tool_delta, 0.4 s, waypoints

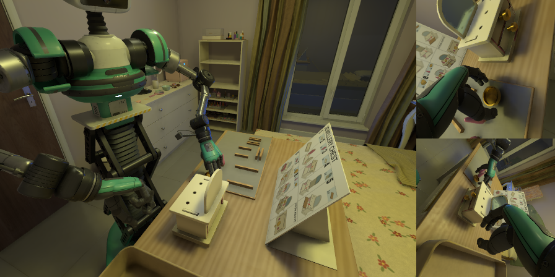R -171 393 349, 38 91 -15, 53 -8 85, 24, tips 15 27 125, 23 66 125, 6 66 125, -10 41 66, -21 39 59. L 5 529 697, 10 99 4, -38 0 93, 63, tips 15 -8 124, 24 -86 125, 7 -86 125, -10 -40 66, -22 -39 59. Base. Camera 575, 0 46 89, 100 1 0

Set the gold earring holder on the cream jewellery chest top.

R500500500500500500501t500500500m500500500r500500500l500500500 L501499510500500500501t500499500i500499500m499499500r500500500l500500500
